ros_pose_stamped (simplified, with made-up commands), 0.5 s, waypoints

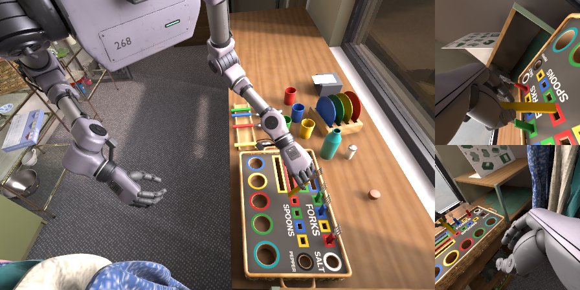R 177 -156 273, 9 72 -69, 96 -25 -13, 26, tips 15 26 125, 22 67 125, 5 67 125, -13 68 122, -33 68 109. L 423 227 173, 49 20 -85, -80 50 -34, 2, tips 14 -34 124, 21 -59 125, 5 -45 63, -12 -43 55, -28 -40 50. Base. Camera 583 -185 851, -54 34 -77, 62 78 -9
right_pose: {position: {x: 0.1768, y: -0.1557, z: 0.2731}, orientation: {x: -0.744, y: -0.540, z: -0.270, w: 0.287}}
right_gripper: {position: 0.0261}
right_thumb: {thumb_x: 0.0152, thumb_y: 0.0260, thumb_z: 0.1245}
right_index: {index_x: 0.0223, index_y: 0.0674, index_z: 0.1253}
right_middle: {middle_x: 0.0050, middle_y: 0.0669, middle_z: 0.1254}
right_ring: {ring_x: -0.0126, ring_y: 0.0678, ring_z: 0.1218}
right_little: {little_x: -0.0325, little_y: 0.0683, little_z: 0.1095}
left_pose: {position: {x: 0.4227, y: 0.2271, z: 0.1734}, orientation: {x: -0.496, y: 0.824, z: -0.041, w: 0.270}}
left_gripper: {position: 0.0025}
left_thumb: {thumb_x: 0.0137, thumb_y: -0.0343, thumb_z: 0.1235}
left_index: {index_x: 0.0215, index_y: -0.0589, index_z: 0.1250}
left_middle: {middle_x: 0.0050, middle_y: -0.0446, middle_z: 0.0630}
left_ring: {ring_x: -0.0118, ring_y: -0.0429, ring_z: 0.0553}
left_little: {little_x: -0.0278, little_y: -0.0404, little_z: 0.0505}
base: {forward: 0.0000, left: 0.0000, turn_left: 0.000}

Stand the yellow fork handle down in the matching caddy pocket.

right_pose: {position: {x: 0.1766, y: -0.1557, z: 0.2731}, orientation: {x: -0.744, y: -0.540, z: -0.270, w: 0.287}}
right_gripper: {position: 0.0258}
right_thumb: {thumb_x: 0.0153, thumb_y: 0.0256, thumb_z: 0.1245}
right_index: {index_x: 0.0223, index_y: 0.0672, index_z: 0.1256}
right_middle: {middle_x: 0.0050, middle_y: 0.0672, middle_z: 0.1254}
right_ring: {ring_x: -0.0130, ring_y: 0.0677, ring_z: 0.1218}
right_little: {little_x: -0.0324, little_y: 0.0684, little_z: 0.1094}
left_pose: {position: {x: 0.5168, y: 0.2062, z: 0.1797}, orientation: {x: -0.478, y: 0.769, z: 0.062, w: 0.420}}
left_gripper: {position: 0.0000}
left_thumb: {thumb_x: 0.0216, thumb_y: -0.0583, thumb_z: 0.1135}
left_index: {index_x: 0.0195, index_y: -0.0364, index_z: 0.1141}
left_middle: {middle_x: 0.0050, middle_y: -0.0446, middle_z: 0.0629}
left_ring: {ring_x: -0.0116, ring_y: -0.0425, ring_z: 0.0557}
left_little: {little_x: -0.0275, little_y: -0.0400, little_z: 0.0508}
